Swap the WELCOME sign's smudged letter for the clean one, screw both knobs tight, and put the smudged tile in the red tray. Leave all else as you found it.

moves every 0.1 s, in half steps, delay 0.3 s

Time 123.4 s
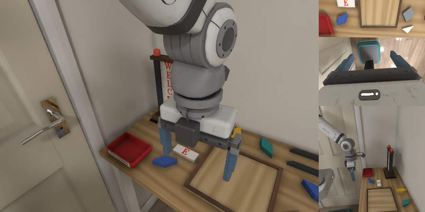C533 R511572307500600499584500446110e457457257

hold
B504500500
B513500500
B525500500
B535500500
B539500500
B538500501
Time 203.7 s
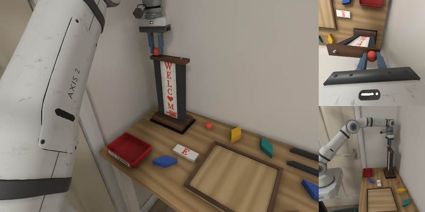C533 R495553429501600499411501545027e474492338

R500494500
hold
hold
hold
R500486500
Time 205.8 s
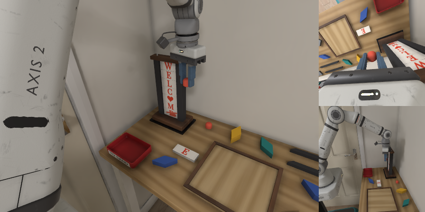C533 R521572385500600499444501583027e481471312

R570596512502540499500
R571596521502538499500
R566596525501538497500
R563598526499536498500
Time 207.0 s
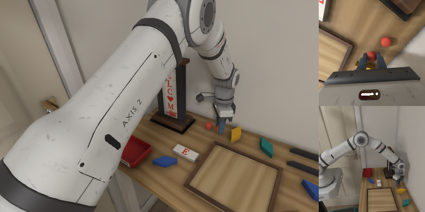C533 R553628391500600499504501600027e510510334

hold
hold
R500506500500502500515
hold
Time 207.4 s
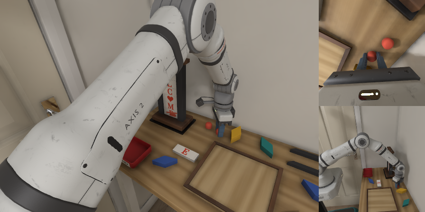C533 R553632391500600499504501600027e511513335

hold
hold
hold
hold
R500494500
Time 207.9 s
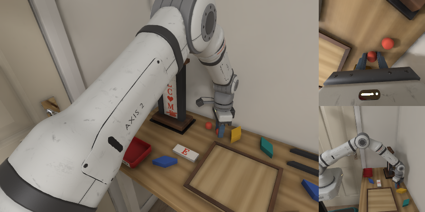C533 R553633391500600499505501600035e511513335

R500482500
R500460500
R498434501
R494412500500502500512
R487398505500508500500
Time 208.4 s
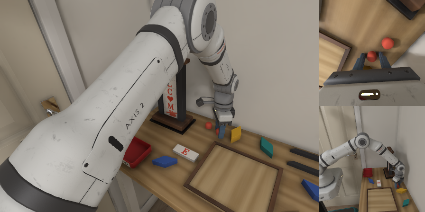C533 R553631391500600499505501600042e511512335

R480392508500512500500
R473390513500516500500
R469392515500518500500
R467394516498520501500
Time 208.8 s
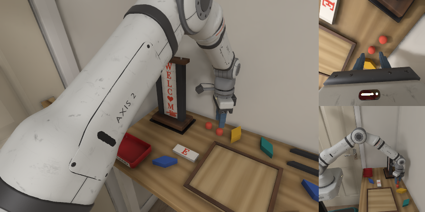C533 R552615392500600500507500600044e507502331

R466394516498520501500
R463396520500520500500
R459398521500520500500
R456400525500520500500
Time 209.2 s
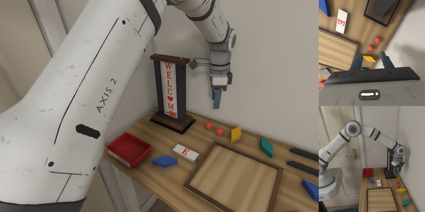C533 R546593394500600500520500598054e500491326

R453402528501520502500
R449404529501520502500
R444410532498522501500
R438416538498522501500
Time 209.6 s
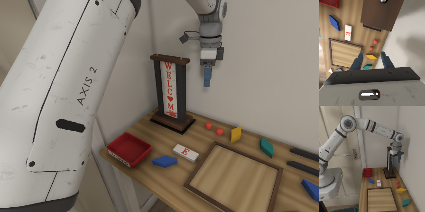C533 R538572399501600499533500594054e492484323

R432424545500522500500
R427432549500522500500
R424446551500520500500
R425464550501516502500
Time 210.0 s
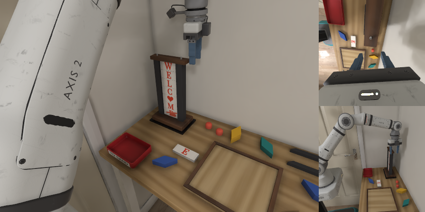C533 R527554405500600499547501588054e486481323

R439480542501512502500
R458490528500508500500
R478498515500504500500
R492498506
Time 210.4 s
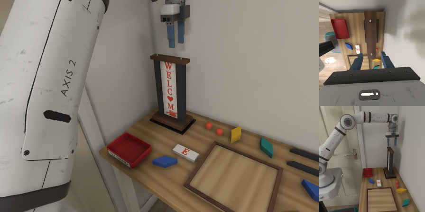C533 R513543414501600499558500581054e480483328

hold
R500500500
hold
R500500500
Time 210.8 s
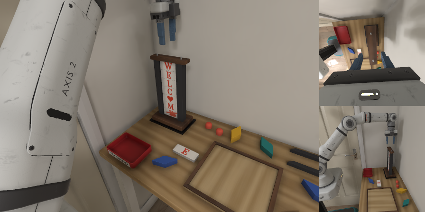C533 R506541420501600499562500578054e478485331

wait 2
R500510500
R500522500
R500538500500502500500
R501552502
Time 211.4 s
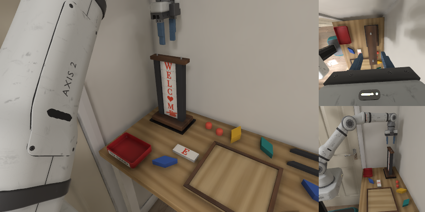C533 R506541420500600499562500578054e478485331

R501558502
R500556500
R500544500
R499530498
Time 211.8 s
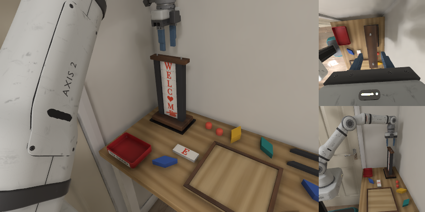C533 R506546420500600499563500578054e478485331

R500514500
hold
hold
R500498500500500500460
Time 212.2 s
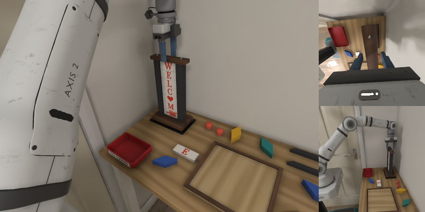C533 R506558420500600499563500578054e478486332

R500500500500500500460
R500500500500500500460
hold
R500498500500500500460
R499498498500500500464
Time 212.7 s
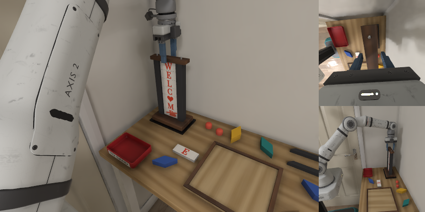C533 R506558420500600499563500578054e478486332

hold
hold
R500500500
hold
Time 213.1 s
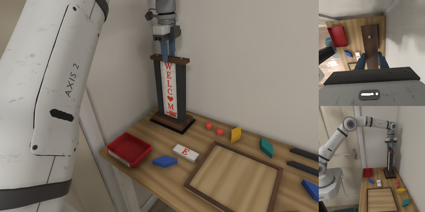C533 R506558420500600499563500578035e478486332

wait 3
R500486500
R500472500
R498454496
R500450489
R498464468
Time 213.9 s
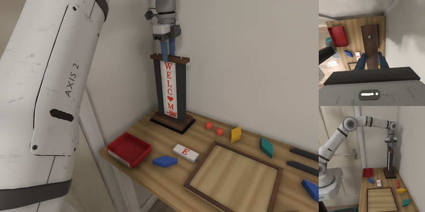C533 R506558420500600499563500578035e478486332

R499490444
R501518418
R507536402
R517552398
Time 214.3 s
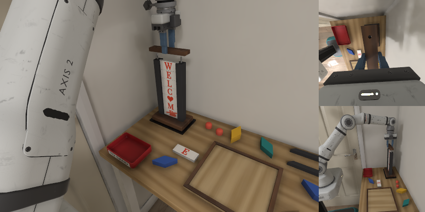C533 R506549417500600499563500578035e477483329

R529560402
R538566409
R545568415
R549570419
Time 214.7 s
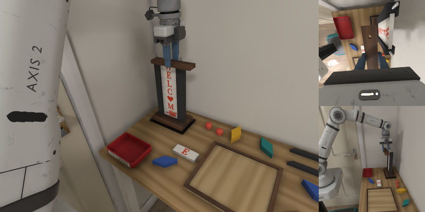C533 R508555399500600500563500578035e476472315

R552570422
R558570424
R561572427
R562574429
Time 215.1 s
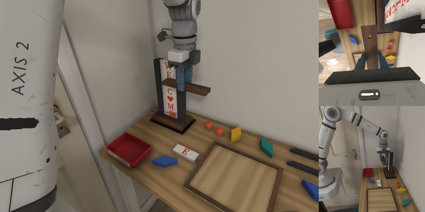C533 R518571380500600500563500578035e479469308

R563574433
R564574435
R567574436
R565576437
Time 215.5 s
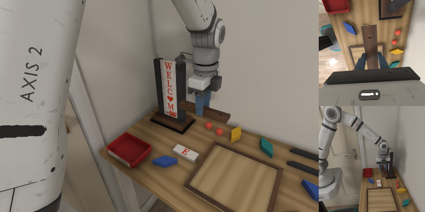C533 R530586365500600500563501578035e486470306

R566578439
R563582442
R557586449
R541588462
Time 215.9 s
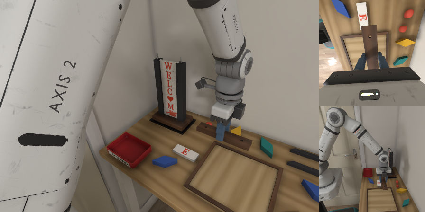C533 R543602352499600500563501578035e497475306

R525586477
R511570489
R503550497
R500532500
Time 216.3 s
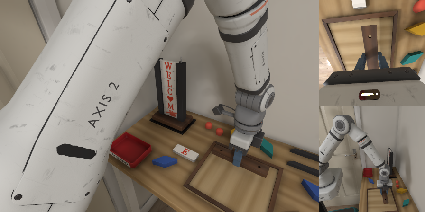C533 R553620343499600499563501578035e510484308

R498522501
hold
hold
R498506501
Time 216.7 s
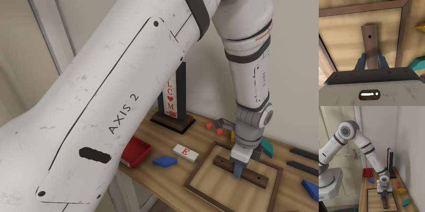C533 R554629342500600499562501578035e516492311

R498502501500500500517
hold
hold
R500500500
hold
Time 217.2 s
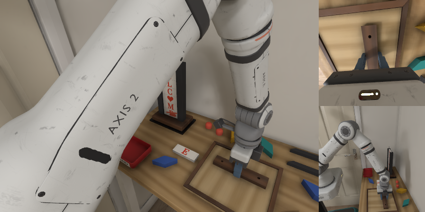C533 R554629342500600499562501578037e516492311

R500498500
R500496500
R500486500
R500472500
R498452501500502500500
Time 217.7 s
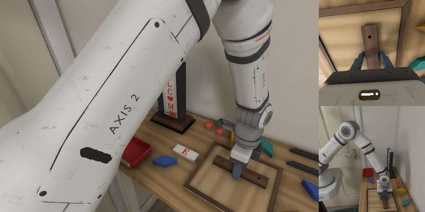C533 R554629342500600499562501578052e516492311

R494440502498504501500
R482442509492518506500
R469454519485534511540
R456468529477550514540
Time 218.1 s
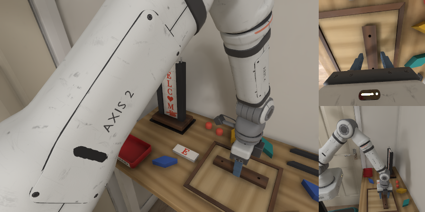C533 R554624342500600499563501578052e514489309

R445478535469560515540
R439486536464566513540
R437492537461566510538
R439496536459564506500
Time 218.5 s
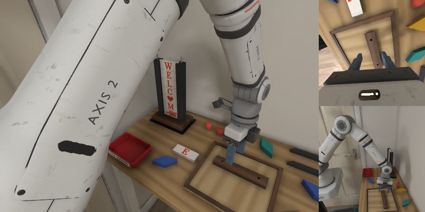C533 R549614346493599491577511562063e509485310

R439498536457562505500
R440500538455562501500
R440500538452560498500
R439504536450558494500
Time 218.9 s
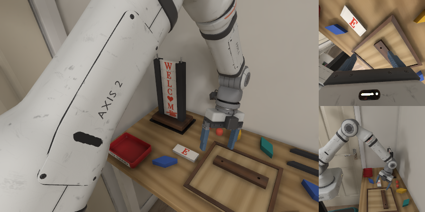C533 R538612352480594473594526523095e506491320

R439508536449554493500
R445516534451548490500
R451524529455540490500
R467530520469526493500
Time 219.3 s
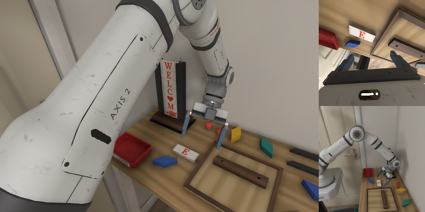C533 R524612360464581454592522468110e505502331

R482528509484514498500
R494516502
hold
hold
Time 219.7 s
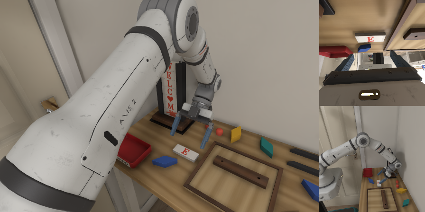C533 R515616366456569443581503441110e504515341

R500500500500500500500
hold
hold
R499510498
R499522498
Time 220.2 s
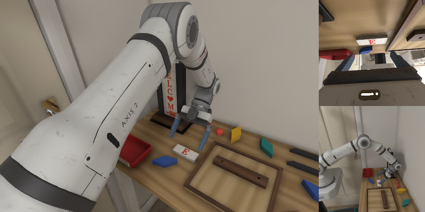C533 R513619367454567442578500438110e505517342

R498540501
R498548501
R497546499
R500532500
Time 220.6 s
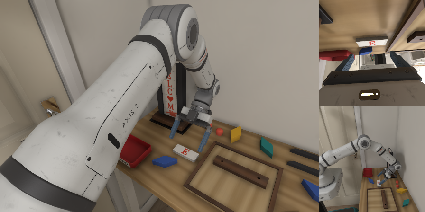C533 R513621366454567441578500438110e505519342

R500516500
hold
hold
R500500500499502498460
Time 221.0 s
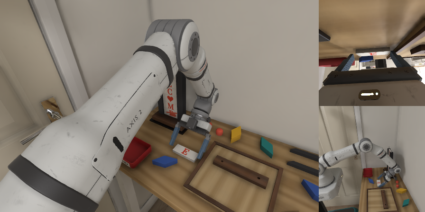C533 R513630367454566441578500438110e506525344

R500500500499502498460
R500500500500500500460
R499500498500500500460
R500500500500500500460
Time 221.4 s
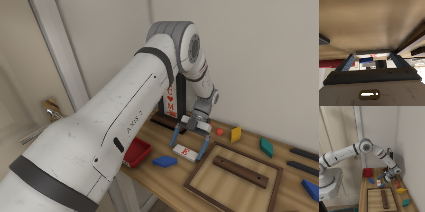C533 R513630367454567442578499437110e506525344

R500500500500500500490
R500500500500500500490
R499500498500500500490
hold
hold
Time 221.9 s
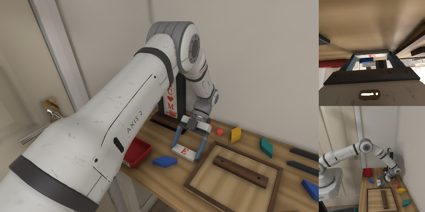C533 R513630367454567442578499437093e506526344

R500500500
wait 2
R500488500
R500474500
R500458500
R500448500501500497500
R500448500503504486500
R501452502506506472500
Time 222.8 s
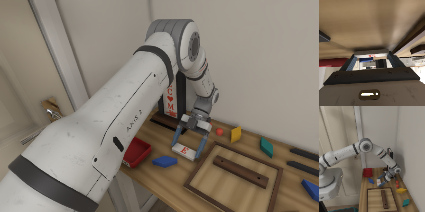C533 R513628367454567442578499437093e506524344

R501460502509512453500
R502470504513516441500
R503482503517520435500
R504490505520522433500
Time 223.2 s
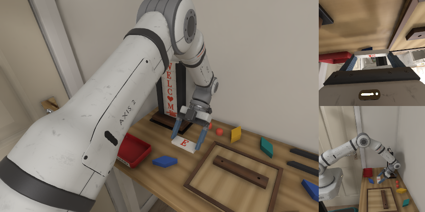C533 R513618367459572444576493435093e503513340

R504496505524524432500
R504498505527524435500
R504500505528522441500
R505502507526520448500
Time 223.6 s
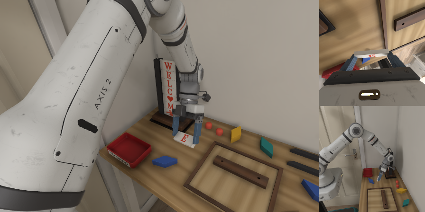C533 R514614367488590457559472424093e492495334

R504504505524518453500
R503506503524518458500
R504506505526516463500
R504506505525514466500
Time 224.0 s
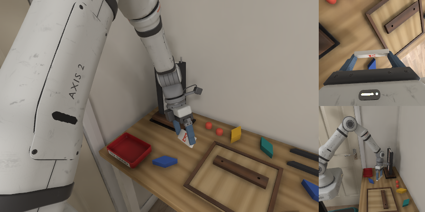C533 R515614369522594475533468411093e482485330

R505508502524512469500
R503510503522512469500
R505514502523512471500
R503516503524510473500
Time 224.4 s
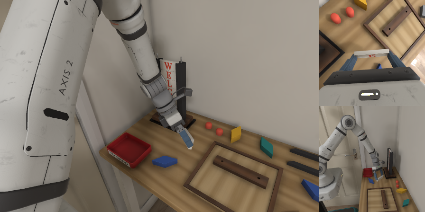C533 R516616369545589487516478404093e476484330

R503520503519508477500
R502522504515506483500
R503526501509504490500
R502526499507502495500
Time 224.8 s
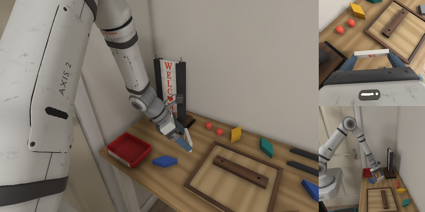C533 R516618370561579497505492400093e473487334

R500526500
R500526500
R500526500
R500522500
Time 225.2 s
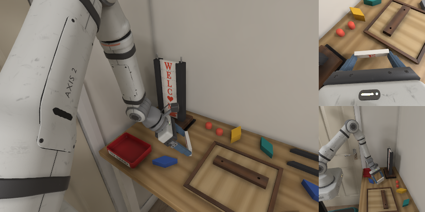C533 R517623370567574501502499400093e472492339

R500512500
hold
hold
R500504500500500500517
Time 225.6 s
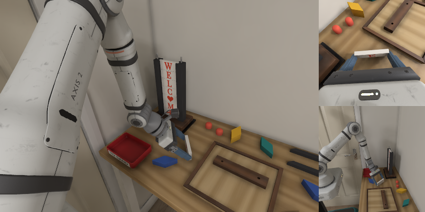C533 R517629370567574501502500400093e472496342

hold
hold
R500504500499500503500
hold
hold
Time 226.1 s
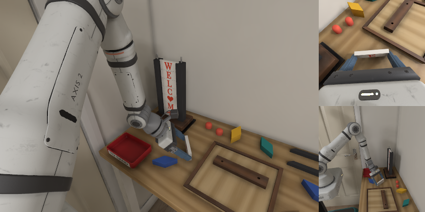C533 R517629370568573501502500400093e472497343

R500492500
R500480500
R500460500
R500438500
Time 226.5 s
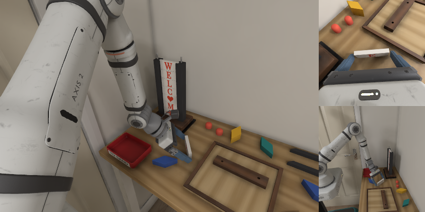C533 R517629370567574501502499400110e472497343

R498430501498498501500
R496438500494494502500
R491446504487486505460
R487442510480476510460
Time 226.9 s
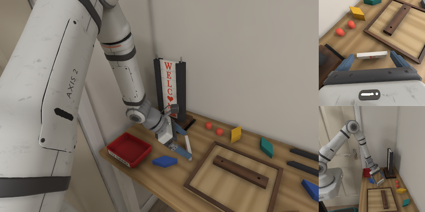C533 R517622371567574501502499400110e471491338

R484438513477472512460
R483442511477472512460
R485450511479474511460
R489458509482476509460
